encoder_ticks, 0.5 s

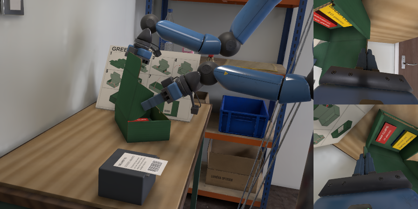R joints -6 25 82 10 -89 -46, 638 -116 182, 27 20 -94, -79 60 -11, 6. L joints -21 -11 104 -28 -42 27, 535 117 147, 84 2 -54, 5 99 11, 6. Torso joints 786. Base. Camera 418 1072 437, 8 -95 -28, -99 -11 7
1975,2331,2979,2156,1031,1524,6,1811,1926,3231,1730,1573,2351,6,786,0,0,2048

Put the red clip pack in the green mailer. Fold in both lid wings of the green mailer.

1963,2289,3017,2132,1094,1769,0,1722,2004,3110,1472,1498,2710,1,785,0,0,2048
